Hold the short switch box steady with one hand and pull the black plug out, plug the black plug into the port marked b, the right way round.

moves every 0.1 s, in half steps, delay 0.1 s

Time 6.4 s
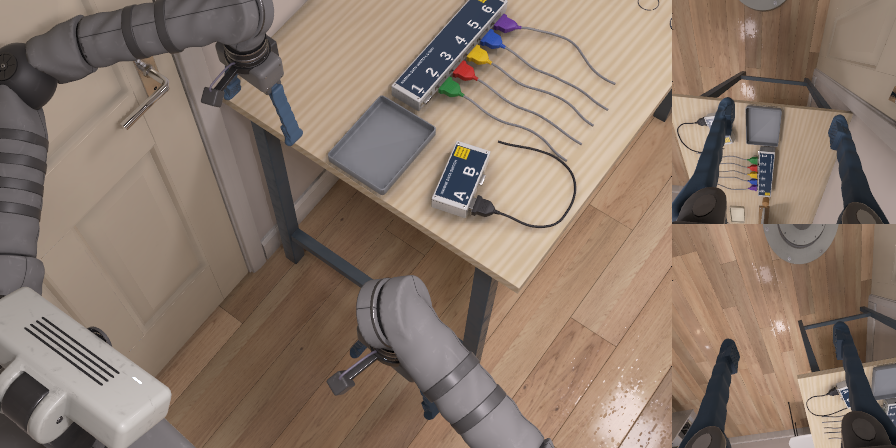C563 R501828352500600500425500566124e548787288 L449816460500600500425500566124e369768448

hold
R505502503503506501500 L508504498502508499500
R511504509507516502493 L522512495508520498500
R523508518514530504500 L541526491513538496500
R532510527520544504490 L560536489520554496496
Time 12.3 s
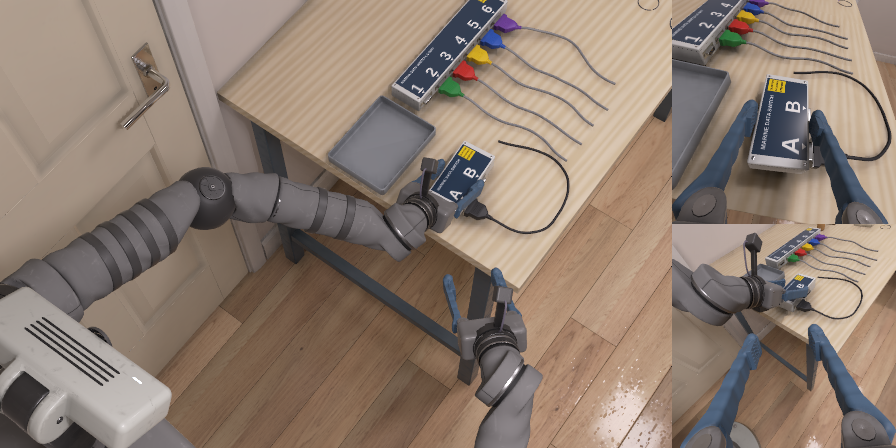C563 R533859407488550586599500514063e523859276 L533889472549553570582501442069e426818426

R490538566 L498502501497542503500
R490538566 L498502501496542501500
R490538566 L498500501498544501500
R489538564e475516559 L496500501497544499500
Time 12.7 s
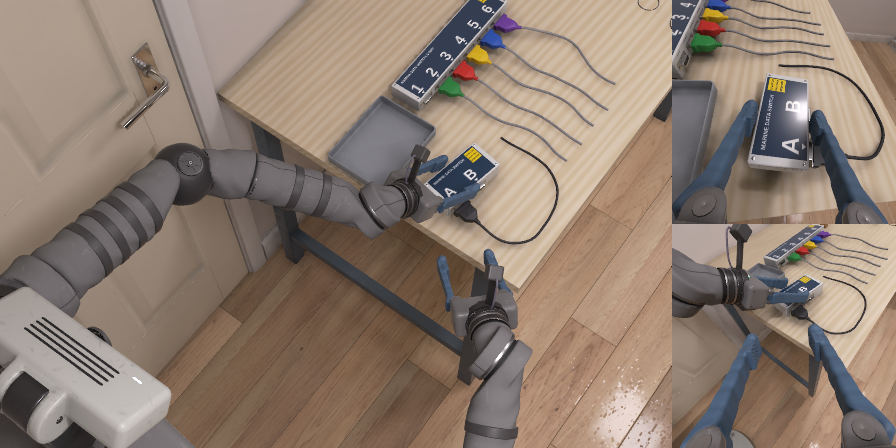C563 R531866419488550586599500514063e520861286 L533889472564555554565500424069e418814434

R490538566 L497500503499542498500
R489540564500502500500 L497500505501542496500
R490538566 L499500504503542495500
R491536564 L499500504502542493500
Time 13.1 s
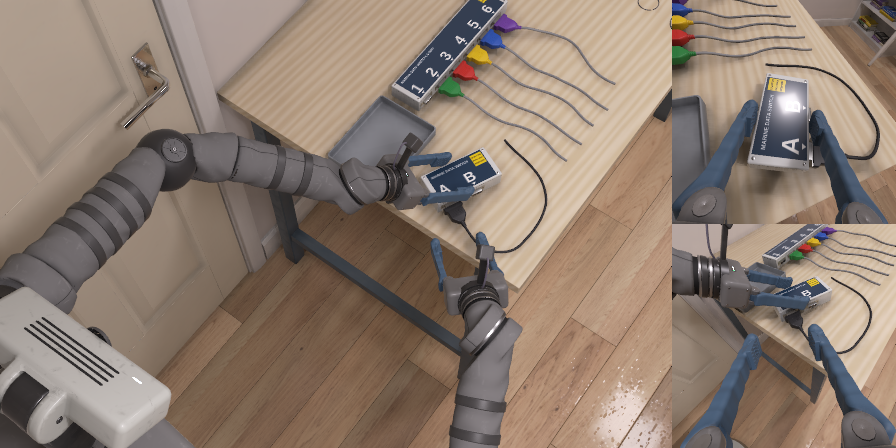C563 R529873430488550586599500514063e516863297 L533889473576555536543500410069e412811438

R489534558 L499500504500536494500
R493528551 L499500504503532495500
R493522538 L501500502501524496500
R496516527 L499500504501516496500
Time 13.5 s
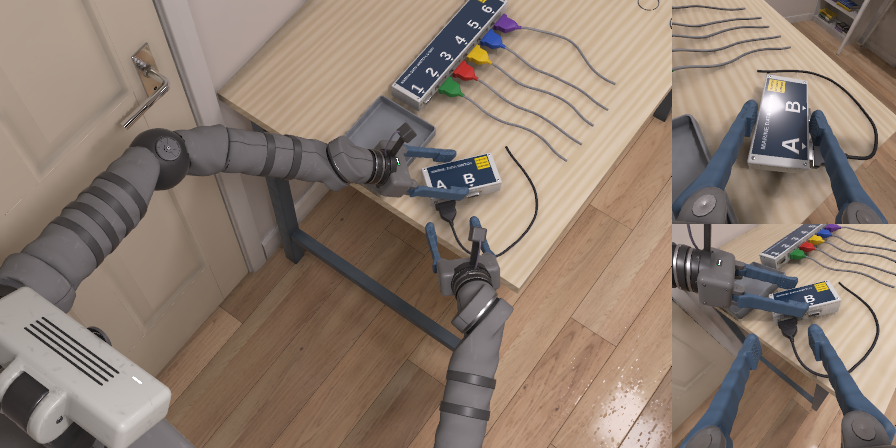C563 R528879441488550586599500513063e513863306 L533889473584552517520500402069e409813439

R497508516 L499500503501510497500
R500504506
L500500500500502500500
hold
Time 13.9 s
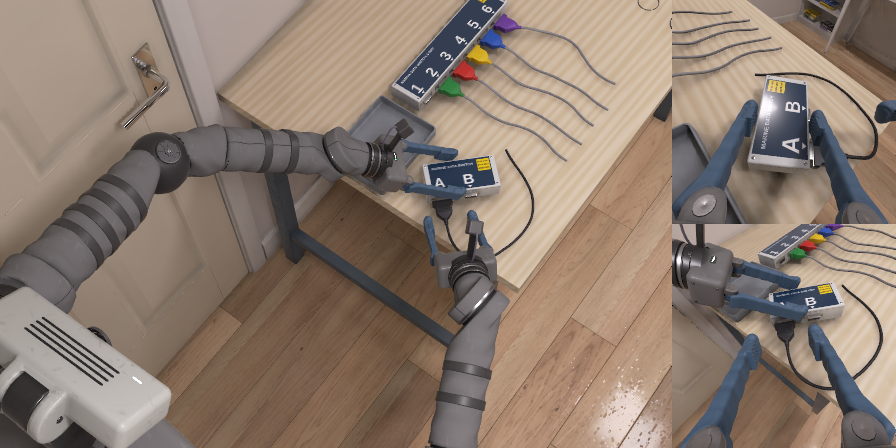C563 R527881445489550586599500513063e511863310 L532889473586550511513500401069e409815439

hold
R499510509500500500496
R498520520500500500492
R497536535
R498546545500500500488
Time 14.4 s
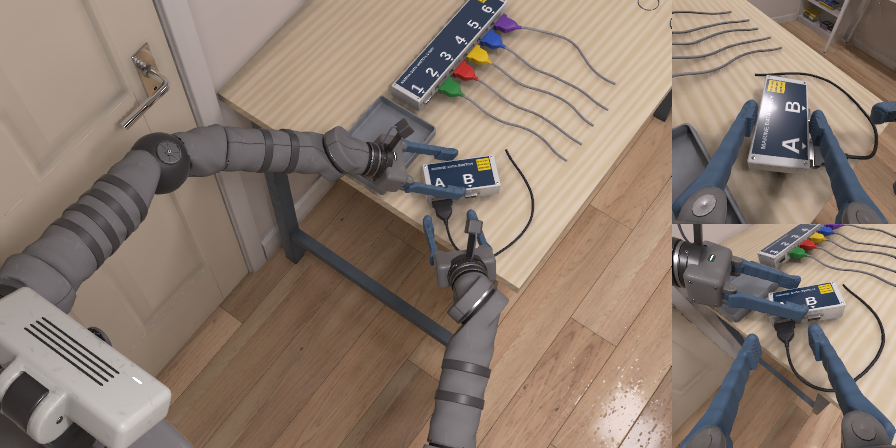C563 R527883446489550586599500513063e511863311 L532889473586550511512500401069e409815439

R497550549
R496546547500500500500
R496538539
R497528528
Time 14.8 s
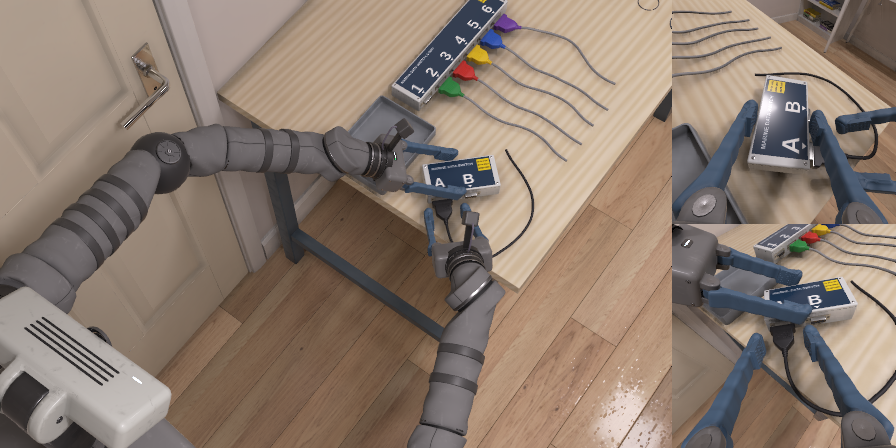C563 R526890453488550586599500513051e507862319 L532889473586550511512500401069e409815439

R499516515
hold
hold
R500500500500500500460
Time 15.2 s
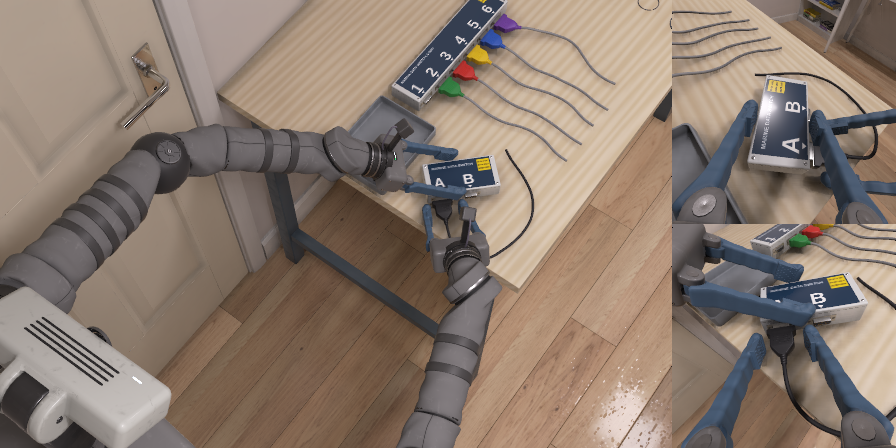C563 R526895458488550586599500513051e505860323 L532889473586550511513500401069e409815439

R500500500500500500460
R500500500500500500460
hold
R500500500500500500460
R502500499500500500490
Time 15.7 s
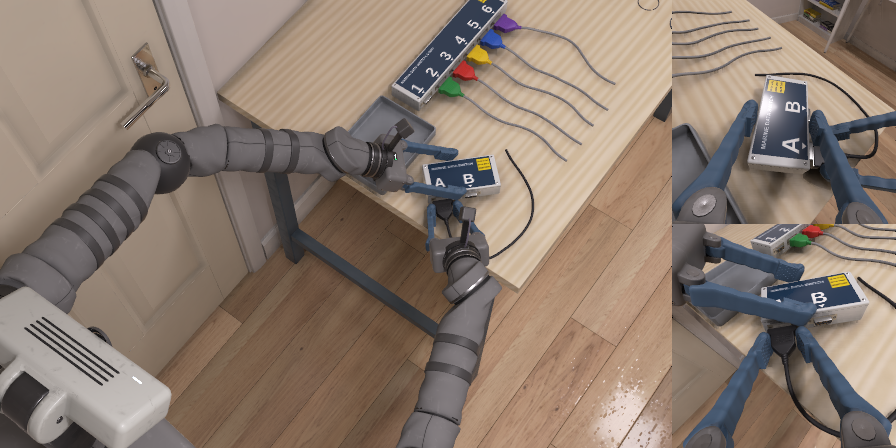C563 R525895458488550586599500513030e505861323 L533889473586550511513500401069e409815439

R502500499500500500490
R502500499500500500490
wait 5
R501500496 L499500504
R501500491 L499500509500500500500
R500500487 L500500513
